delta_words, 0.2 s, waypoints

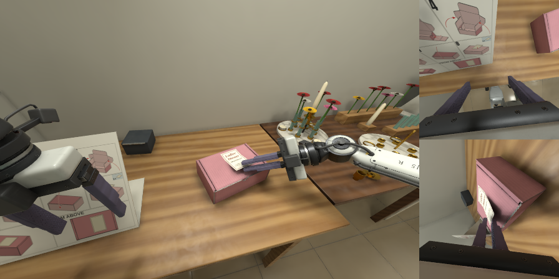R 129 377 330, -86 47 18, 30 77 -56, 13. L -249 307 128, 9 100 2, 97 -9 24, 110. Camera 488, 0 62 79, 100 0 0

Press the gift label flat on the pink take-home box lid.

R right 6 up 3 near 12 ccw 1 L right 0 ccw 1 tipright 1
